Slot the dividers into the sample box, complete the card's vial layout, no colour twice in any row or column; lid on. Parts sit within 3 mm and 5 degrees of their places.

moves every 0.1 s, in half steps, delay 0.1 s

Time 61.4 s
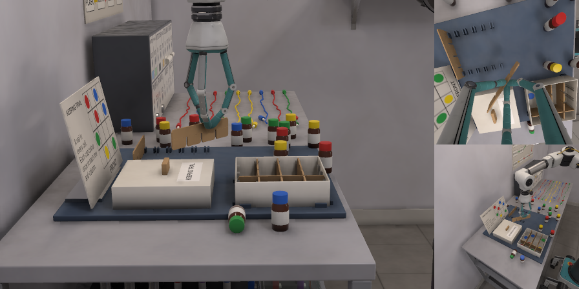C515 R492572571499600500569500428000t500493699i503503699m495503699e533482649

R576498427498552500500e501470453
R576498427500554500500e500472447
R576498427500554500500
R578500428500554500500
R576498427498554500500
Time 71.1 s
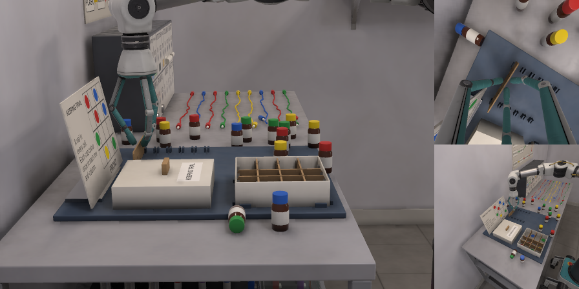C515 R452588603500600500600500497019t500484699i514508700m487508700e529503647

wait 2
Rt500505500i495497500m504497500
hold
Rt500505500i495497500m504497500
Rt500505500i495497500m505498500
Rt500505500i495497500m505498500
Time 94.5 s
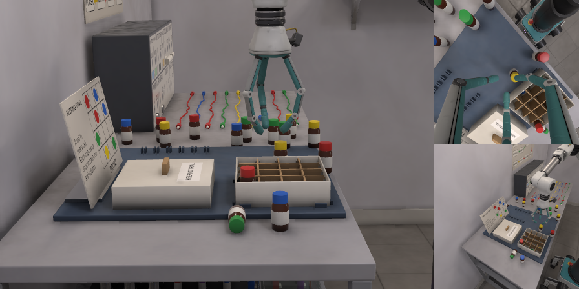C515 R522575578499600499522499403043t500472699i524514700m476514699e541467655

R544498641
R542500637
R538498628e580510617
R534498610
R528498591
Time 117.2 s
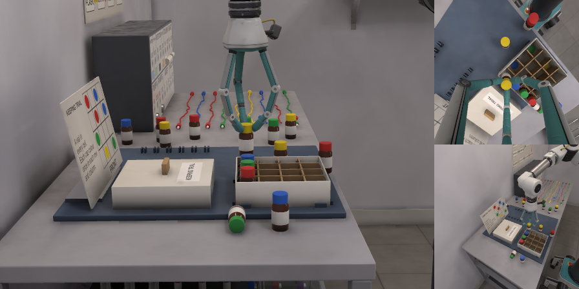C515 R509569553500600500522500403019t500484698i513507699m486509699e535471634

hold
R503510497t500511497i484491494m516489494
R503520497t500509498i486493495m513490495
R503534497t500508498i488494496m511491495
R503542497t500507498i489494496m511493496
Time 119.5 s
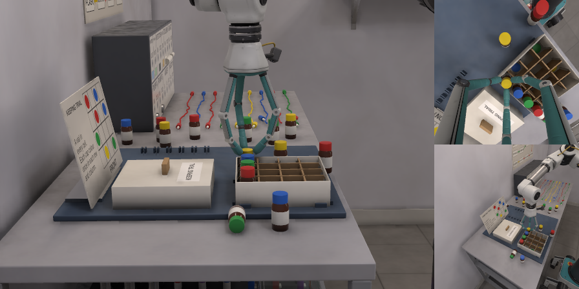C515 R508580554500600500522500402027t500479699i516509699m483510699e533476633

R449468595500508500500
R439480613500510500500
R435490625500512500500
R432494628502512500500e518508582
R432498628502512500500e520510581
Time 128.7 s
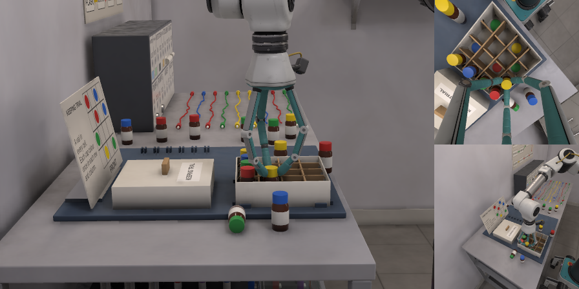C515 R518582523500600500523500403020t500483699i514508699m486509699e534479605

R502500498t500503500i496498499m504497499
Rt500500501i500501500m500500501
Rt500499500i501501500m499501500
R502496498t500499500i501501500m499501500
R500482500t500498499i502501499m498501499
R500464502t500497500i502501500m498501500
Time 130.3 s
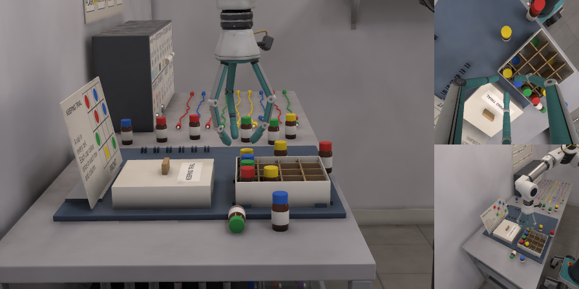C515 R503574554500600500523500403042t500472699i524514699m476514699e533474633

R440498636
R441498634
R441498634
R441500634e522514583
R440500636e523514577
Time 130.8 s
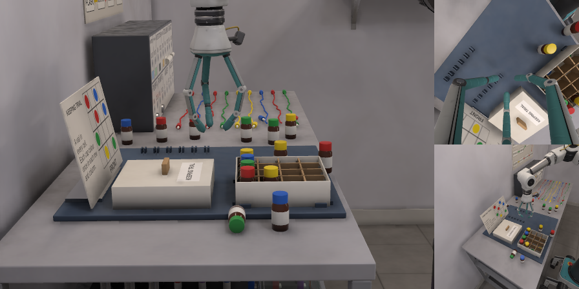C515 R491574581500600500523499403042t500472699i524514699m476514699e536476653

R440498636
R440496636
R440498636
R439498634
R441498634
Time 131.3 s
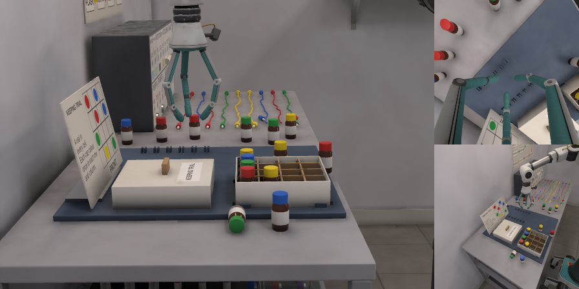C515 R479574608501600500523499403042t500472699i524514699m476514699e541479668

R441498634
R441498634
R444498629
R446500619
R456508601
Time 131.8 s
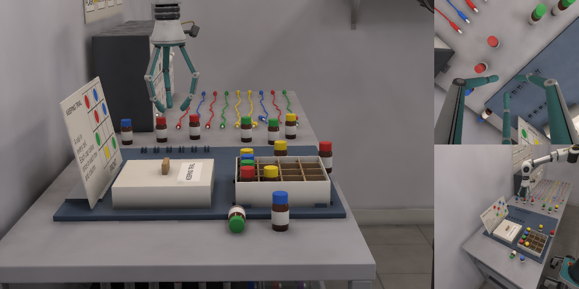C515 R466574634501600499523499403042t500472699i524514699m476514699e544484676

R465516582
R477520554
R487522532
R495516513
hold
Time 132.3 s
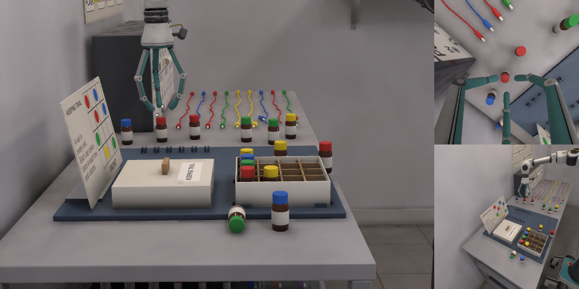C515 R459578650501600500523499403042t500472699i524514699m476514699e543489678

hold
hold
hold
R503508497t500504500i497498500m504498500
R503518497e497508495
R503526497t500504500i497498500
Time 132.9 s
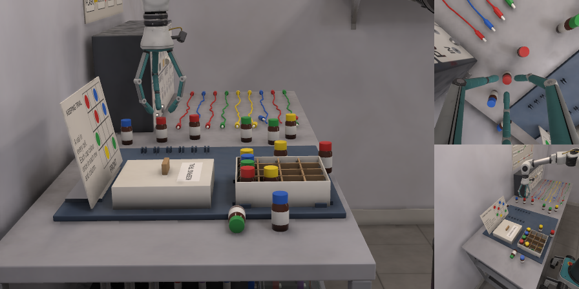C515 R459579651500600500523500403041t500473699i523513699m477514699e543490678

R503528497t500504500i497498500m503498500
R503524497t500504500i497498500m503498500
R502520498t500504500i497498500m503498500
R502512498t500504500i497498500m503498500
Rt500504500i497498500m503498500
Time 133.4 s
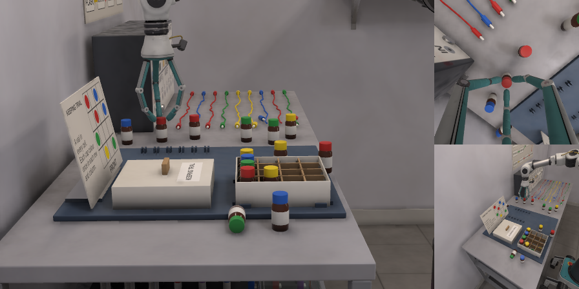C515 R459585651500600500523500403028t500480699i518510699m482510699e543492677

Rt500504500i497499500m503498500
Rt500499500i497498500m503498500
Rt500501500i498499500m502499500
Rt500506498i493496498m507496498
Rt500511497i488494496m512494496
Ri488493495m512493495
R502494498t500511496i486491494m514492494
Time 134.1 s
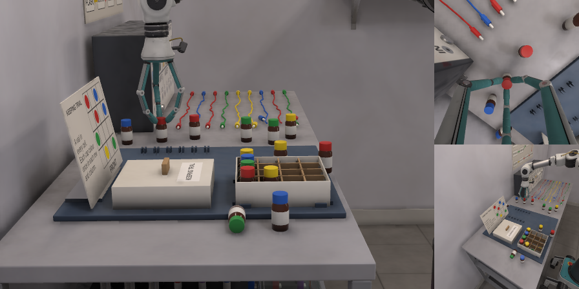C515 R459586651500600500523500403021t500484699i515509699m485508699e543492677

R503478497t500514495i481488492m518489492
R505458495t500515495m519489492
R509430486
R515410473i481488492
R522402456
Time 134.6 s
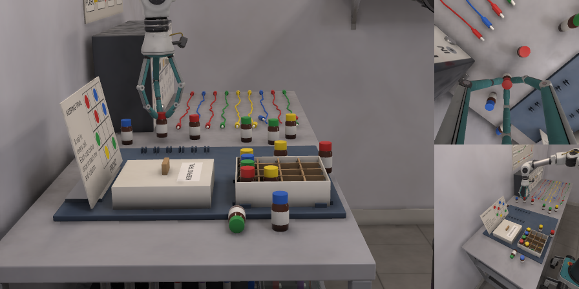C515 R460581650500600500523500403019t500485699i515508699m486508699e543490678

R533406436
R544420416
R552432397
R560446382
R564460371e501460476
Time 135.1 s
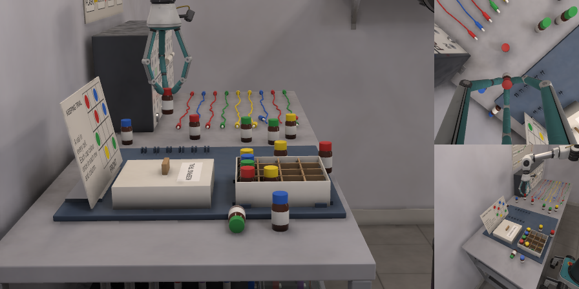C515 R465565638500600500523500403019t500485699i515508699m486508699e546480677

R568472366e495462466
R571484362
R571490360
R571494360
R571496360
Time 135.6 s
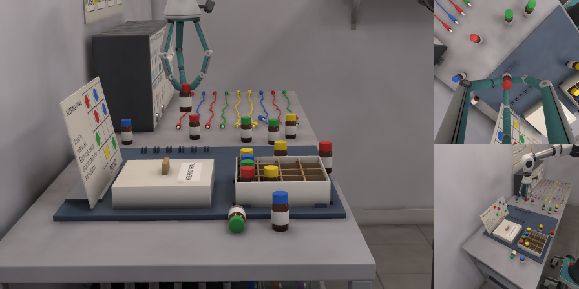C515 R478559612500600500523500403019t500485699i515508699m486508699e545472670

R571498360
R571498358
R571498360
R571498360
R571498360
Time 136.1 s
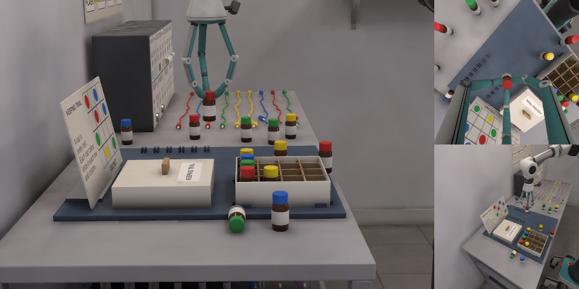C515 R492559585500600501523501403019t500485699i515508699m486508699e541468657

R571498360e485484406
R571498360
R571500358t500514495i481487491
R571502360
R567510368
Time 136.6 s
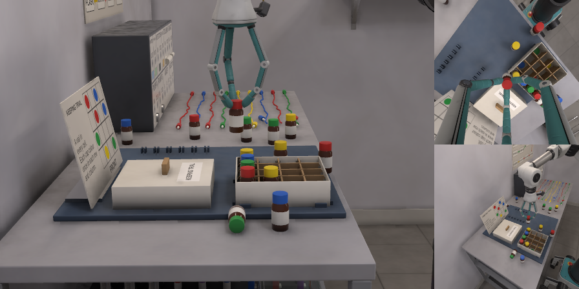C515 R505559558500600500523500403019t500485699i515508699m486508699e538464637

R563520379
R551534401
R539546427
R524546456
R513540478
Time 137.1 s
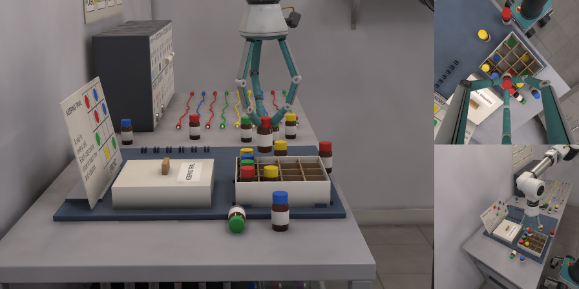C515 R516564536500600501523500403019t500485698i515508699m486508699e537466618

R506526491
hold
hold
hold
R502498498
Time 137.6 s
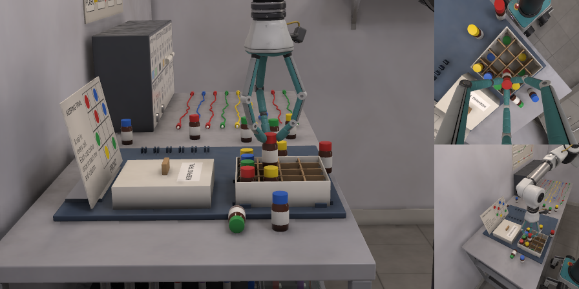C515 R518569533500600500523500403019t500485698i515508699m486508699e536469616

hold
R502498498t500513496i484488493m517490493
R502508498t500510497i486489495m514492495
R500518500t500509497i488491495m512493495
R500532500t500508498i490492496m510494496
R500542500t500507498m509495497
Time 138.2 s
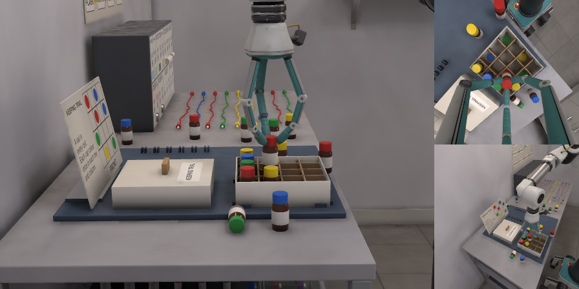C515 R518571533500600500523500403020t500484699i515508699m486508699e536469616

R502548500t500506498i491493496m508495497
R502546500t500506498m507495497
R502540498i492494497m506496498
R502530498500500502500
Ri492495498
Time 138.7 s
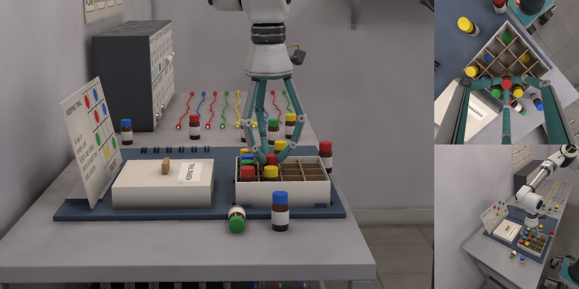C515 R518580533501600500523500403020t500483699i516507699m486508699e534474615

R502508498t500506499
Ri492495497
Rm506496498
hold
hold
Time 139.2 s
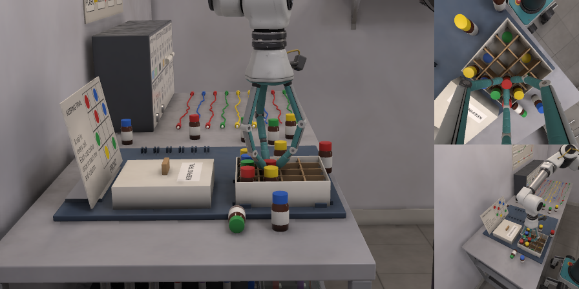C515 R518582533500600500523500403021t500483699i515507699m486508699e534475614

Rt500503499i496498499m503498499
R500500498t500501500i500500501m501500500
Rt500499500i501500500m499501500
R502496498t500498500i501500500m499501500
R502484498t500497500i502501499m498501500
R503470503t500497500i503501500m498501500
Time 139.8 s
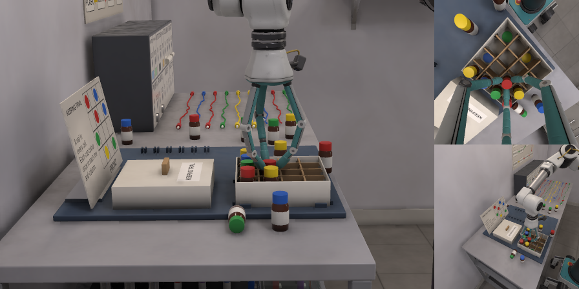C515 R518582533500600500523500403024t500482699i517508699m484509699e534475614

R505464524t500492500i507505500m493504500
R507468551m493504500
R511478587t500495500
R513488614t500498500
R517494633m499501500
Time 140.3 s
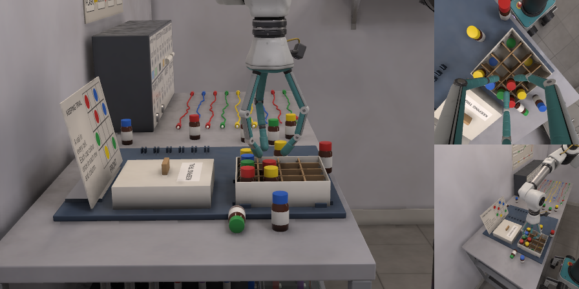C515 R518577539500600500523500403041t500473700i524513699m477513699e535470621

R516498643
R520498646
R518498646
R518498646e541490633
R518500646e548494630
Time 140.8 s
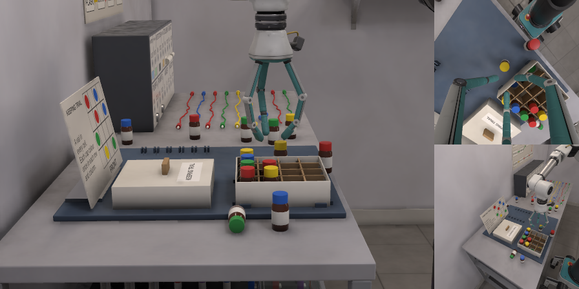C515 R521576567499600499522499403043t500472700i524513699m476514699e539466647

R518498646e556498630
R518498646e564504632
R520498646
R518498644
R520498644e587544641
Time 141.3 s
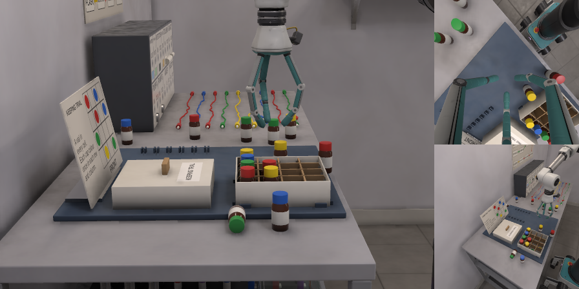C515 R524576596499600499523499403043t500472700i524513699m476514699e550465673

R519498642e591568640
R518500637e595580633
R516500629e596566610
R514502610
R512506589e573546566
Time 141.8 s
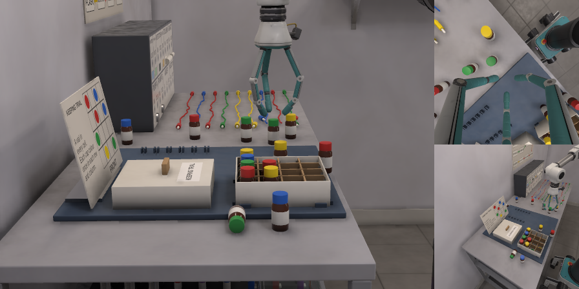C515 R527576625500600499523499403043t500472700i524513699m476514699e568476699

R508512561e551542547
R506516538e532540532
R504512519e516530518
Re506518508
hold
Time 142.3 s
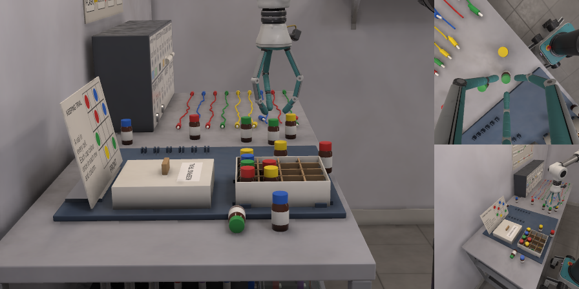C515 R529579638500600499523500403043t500472700i524513699m476514699e578484708

hold
hold
R500508498t500503500i498499500m502499500
R500518498t500505500i496498500m504498500
R500528498t500505500i496498500
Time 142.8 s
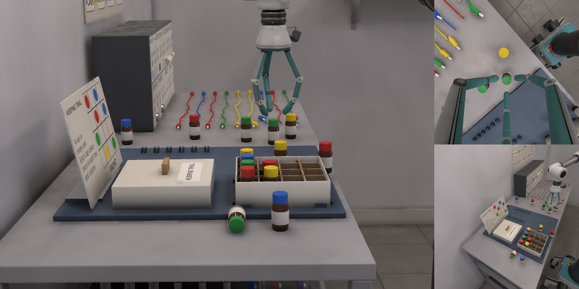C515 R529580638500600500523500403040t500474700i523513699m477514699e578485709

R500530498t500505500i496498500m504498500
R503526497t500505500i496498500m504498500
R503522497t500505500i496498500m504498500
R502512498500500500500t500505500i496498500m504498500
R502506498t500505500i496498500m503498500
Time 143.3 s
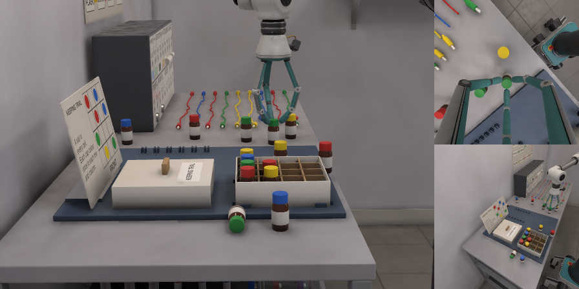C515 R529585638500600500523500403025t500482700i517510699m483510699e576487708

Rt500505500i496498500m503498500
Rt500502499i498498499
Rt500506497i493495497m507495497
Rt500510496i487492495m513492495
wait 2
R501480496t500514495i482490493m518490493
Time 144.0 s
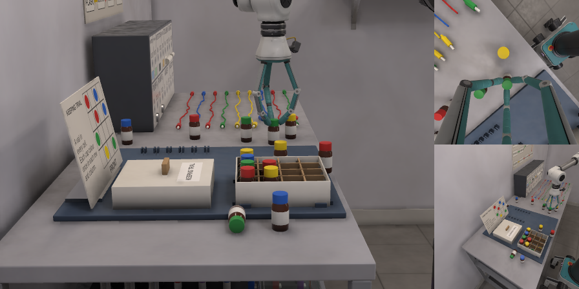C515 R529586638500600500522500403020t500485699i515508699m485509699e576487709

R502460492t500515495i480489492m519489492
R500434482t500515495m520489492
R499418467i480488492e497462487
R494414445
R493420424
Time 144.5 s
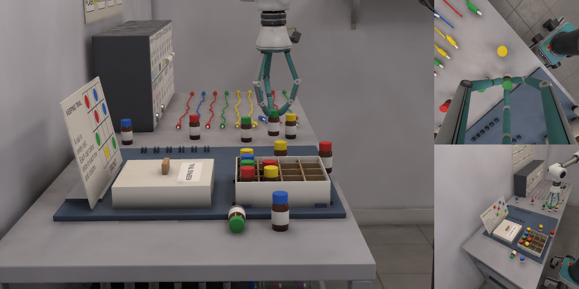C515 R528578636500600500522500403019t500486698i514509699m485509699e576484708

R490434399
R488446380
R488462366e414458409
R488474356e411464397
R487484351e413466388
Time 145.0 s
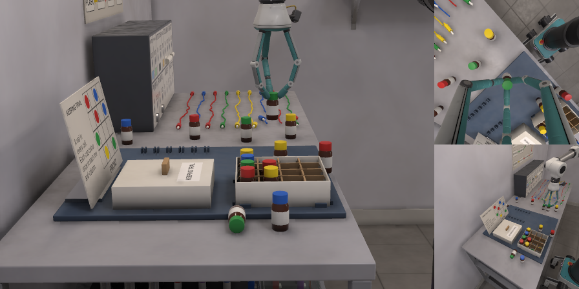C515 R526566618500600500523500403019t500486698i514509699m485509699e564474695

R487492349
R487496349
R487498351
R487498351
R487498351
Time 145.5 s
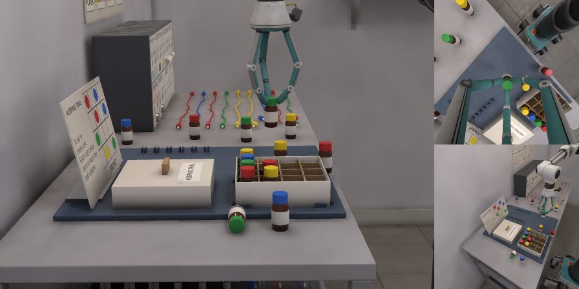C515 R523564589500600501522500403019t500486698i514509699m485509699e547469671

R487498351
R487498351
R488500358
R489504368
R492512390t500514496i479489492m521489492
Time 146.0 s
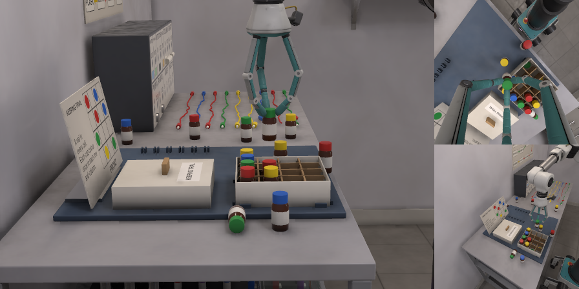C515 R520564560500600501522500403019t500486698i514509699m485509699e537469644

R493520412
R497526442e491516451
R499526467
R501518486
hold
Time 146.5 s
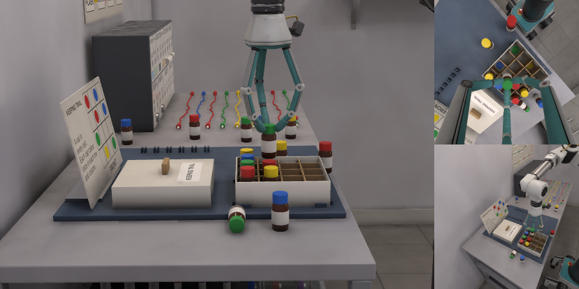C515 R518568543500600500522500403019t500486699i514509699m486509699e534472628

hold
hold
hold
R502510500t500512496i481490492m519491492
R502520500t500509497i484491494m516492494
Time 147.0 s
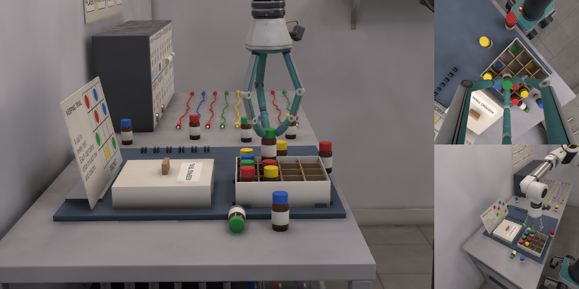C515 R518569543500600500522500403019t500486699i514509699m486509699e534473628

R502534500t500508498i486492495m514493495
R502544500t500507498i488493495m513494495
R502548498t500506498i489494496m512495496
R502548498t500506498i489495496m511495496
R502540498t500505499
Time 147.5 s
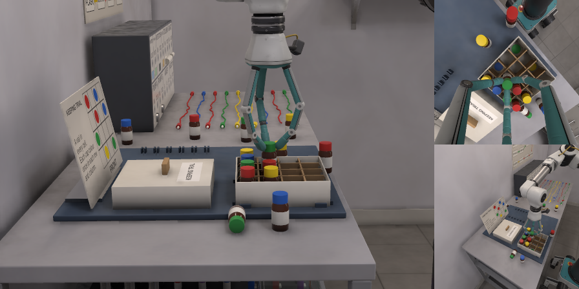C515 R518577543500600500523500403020t500485699i515509699m486509699e532476627

R502530498i490496497m510496497
R502518498
Rm509496497
hold
hold
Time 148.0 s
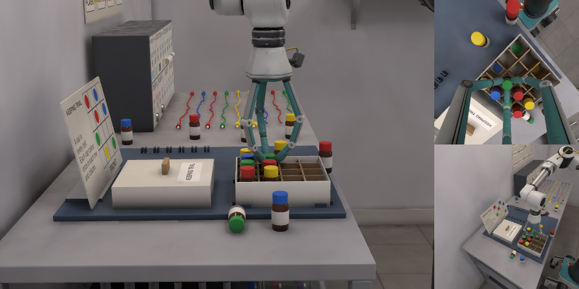C515 R518582543500600500522500403020t500485699i515509699m485510699e531479627

Rt500502499i495498498m505498498
R500502498t500499500i500499500m501500500
Ri501500500m499500500
R500496498t500498500i501501500m499501500
R502482498t500498500i502501500m498501500
R500464500t500497500i502502500m498501500
R488454516t500490500i507504500m493504500
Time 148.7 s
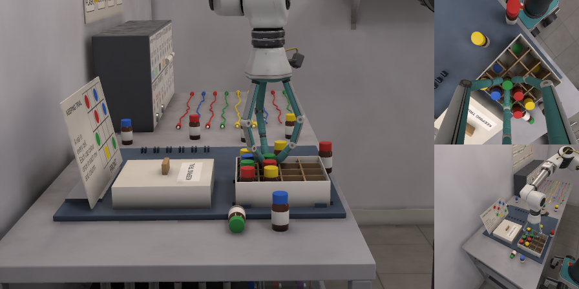C515 R518582544500600500522500403025t500483699i517510699m483511699e531479627

R471456536t500490500
R450468566500500502500m495502500
R432482591
R418492608501500504500
R412496615501500504500
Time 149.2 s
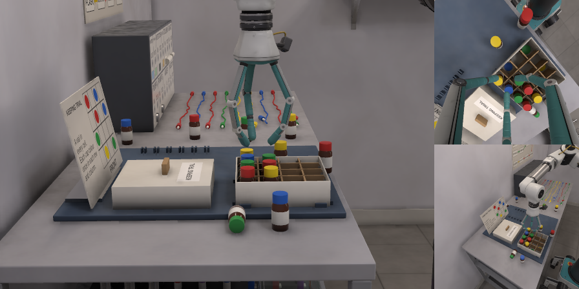C515 R512575552499600499522500403042t500472699i524514699m476514699e533476635

R412498617503500507500
R409498619
R411500619503500507500
R409498619
R409498619501500506500
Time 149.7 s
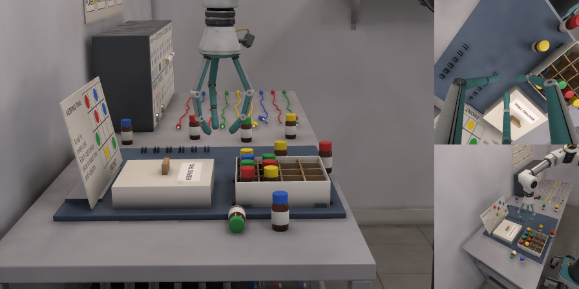C515 R493574575496600500523501403042t500472699i524514699m476514699e535478652

R409498619501500506500
R411498619501500506500e515514553
R411498619503500507500e511516542
R411498619
R410498617503500507500
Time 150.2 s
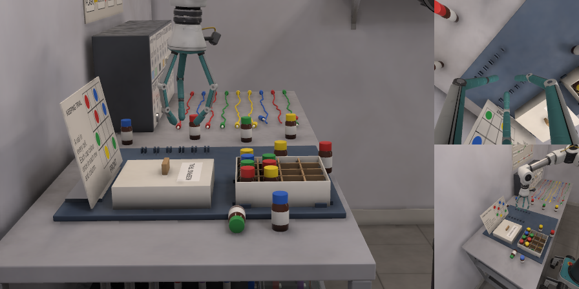C515 R475575599493600500523501403042t500472699i524514699m476514699e538482664

R409498619
R409496619501500506500
R411498619501500506500
R412498617503500507500
R414498614503500507500
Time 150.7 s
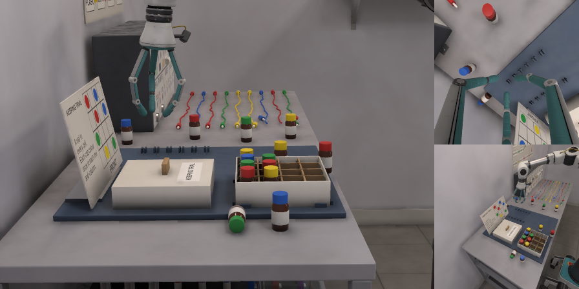C515 R456575623490599500523502403042t500472699i524514699m476514699e539487669

R421500605
R432506589
R447516572501500504500
R465522547
R479522528
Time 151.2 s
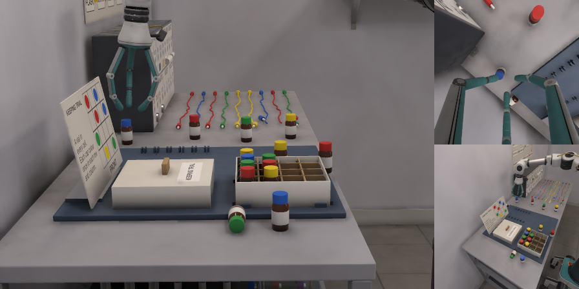C515 R441576643487599501523503403042t500472699i524514699m476514699e536494666

R493516513
hold
hold
hold
hold
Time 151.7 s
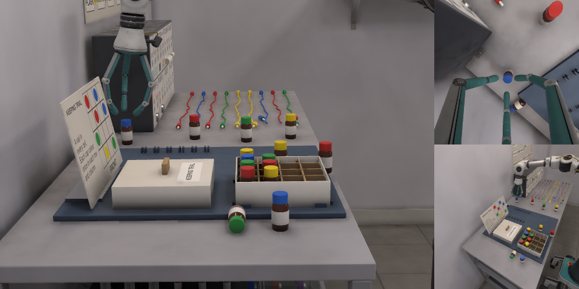C515 R438579647486599501523504403042t500472699i524514699m476514699e536497665

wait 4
R505506497t500505500i496498500m504498500
R505518497
R506526499t500505500i496497500
R504530499t500505500i496497500m503498500
R504526499t500505500m503498500
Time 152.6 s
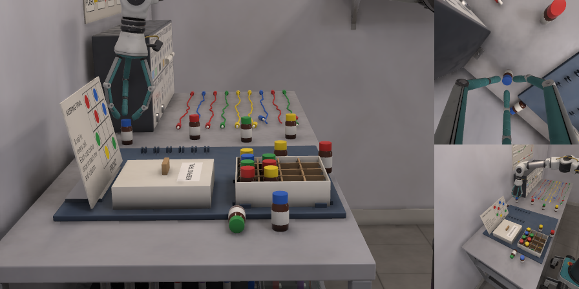C515 R438582647486599501523504403033t500478699i520512699m480512699e536499665

R502520498t500505500i496498500m503498500
R502512498t500505500i496498500m503498500
Rt500505500i496498500m503498500
Rt500499500i496498500m504498500
Rt500503499i496498499m504498499
Rt500508497i492495497m508495497
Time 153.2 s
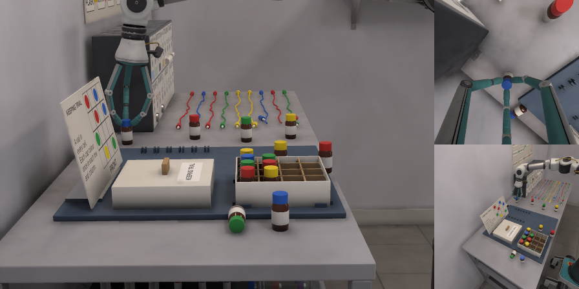C515 R438586647486599501522504403022t500484700i515509700m484510700e535501665

Rt500512496i488493495m512493495
hold
Rt500510497
R503494497t500511497i487492495m514491495
R505478497t500515495i482489493m519489493
R508458494i482489492m519488492
R520434486500502500500
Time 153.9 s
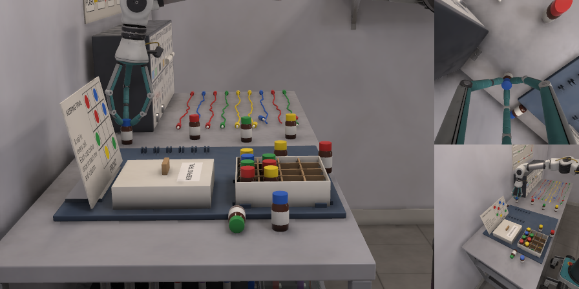C515 R438585647486599501523504403019t500485699i514508699m485509699e535501665

R535420473t500515495i481489492
R557422456
R579430440500500498500e532436540
R599448426e537438543
R614462415
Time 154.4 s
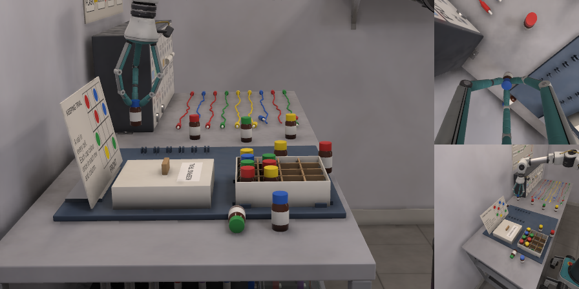C515 R447572640486599501522504403019t500485699i513508699m485509699e540490671

R620478408
R624488405
R624494405
R624496405
R624498405
